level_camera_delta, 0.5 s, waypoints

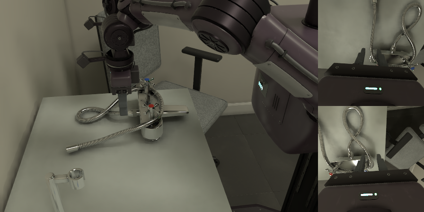R -122 481 904, 0 100 0, -11 0 99, 34. L -97 482 685, 0 100 1, -12 -1 99, 34. Camera 624, 0 57 82, 100 0 0

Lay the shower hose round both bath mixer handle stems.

R548429506500500500500 L530428433500500500500
